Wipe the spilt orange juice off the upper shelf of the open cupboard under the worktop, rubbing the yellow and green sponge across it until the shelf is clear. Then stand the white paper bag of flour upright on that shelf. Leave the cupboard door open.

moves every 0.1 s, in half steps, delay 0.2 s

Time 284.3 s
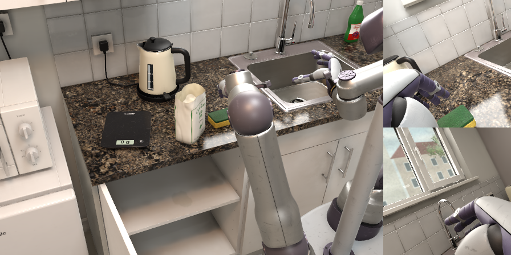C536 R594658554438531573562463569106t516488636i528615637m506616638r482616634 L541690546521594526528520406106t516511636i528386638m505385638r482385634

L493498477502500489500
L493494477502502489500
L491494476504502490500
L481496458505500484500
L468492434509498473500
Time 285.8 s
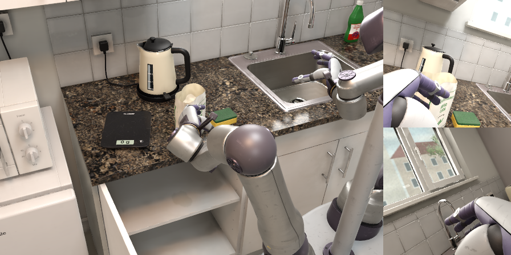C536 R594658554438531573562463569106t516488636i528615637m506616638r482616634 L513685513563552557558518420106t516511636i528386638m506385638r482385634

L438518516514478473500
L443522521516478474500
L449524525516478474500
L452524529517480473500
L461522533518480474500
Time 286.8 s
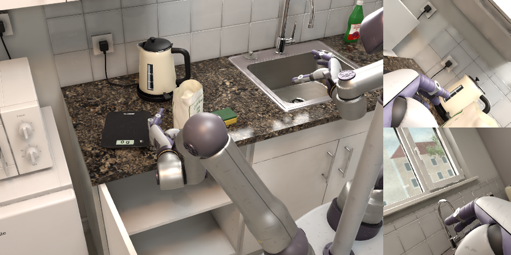C536 R594658554439531573563463569106t516488636i528615637m505616638r482616634 L489693528549501587587502451106t516511636i528386638m505385638r482385634

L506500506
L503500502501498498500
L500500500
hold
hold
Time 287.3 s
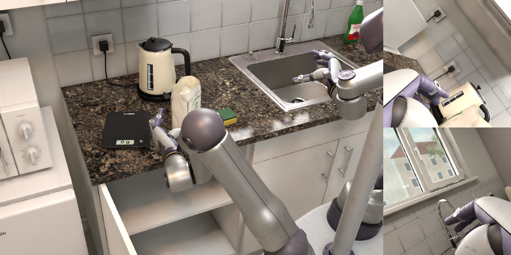C536 R594658554439531573562463569106t516488636i528615637m505616638r482616634 L490693530545495589589500455106t516511636i528386638m505385638r482385634

L500500507
L500500519
L497500540
L493500561500498500500
L494502576
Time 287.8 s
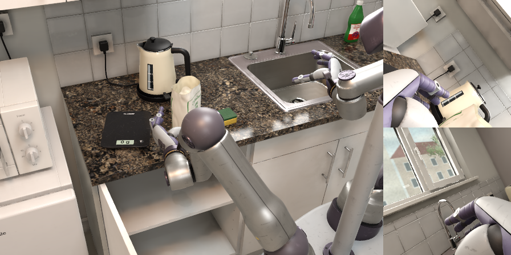C536 R594658554439531573562463569106t516488636i528615637m505616638r482616634 L490693534545495589589500455106t516511636i528386638m505385638r482385634

L498502581500496500500
L506502571
L516500559
L521500550
L522500549
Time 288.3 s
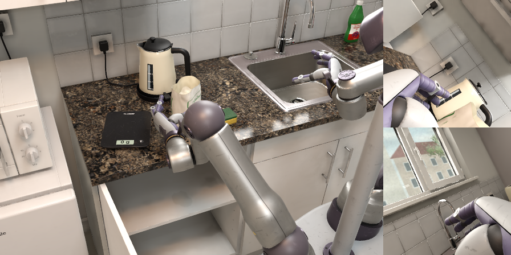C536 R594658554439531573563463569106t516488636i528615637m505616638r482616634 L491693553543495590590500457106t516511636i528386638m506385638r482385634

L518500539
L514500530
L508500517
hold
hold
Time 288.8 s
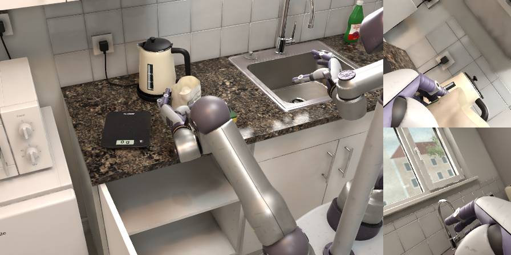C536 R594658554439531573563463569106t516488636i528615637m505616638r482616634 L495694563543495590590500457106t516511636i528386638m506385638r482385634

Lt500497501i500501500m500501500
Lt500489501i499506501m500506500r501506500
Lt500484501i499511500m500512500r501511500
Li499512500m500512500r501511500
Lt500489500i499510500m500511500r501511500
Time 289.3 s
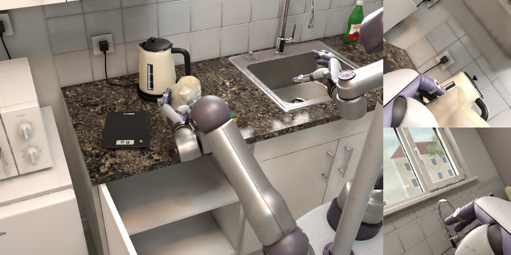C536 R594658554439531573562463569106t516488636i528615637m505616638r482616634 L495693563543495590590500457094t517502637i528392638m506391638r483390634

Lt500488500i499511500m500512500r501511500
Lt500499500i499512500m500512500r501511500
Li500504500m500512500r501511500
L500500500t500489500m500501499r500500499
Lt501473498i500508500m500502499r500501500
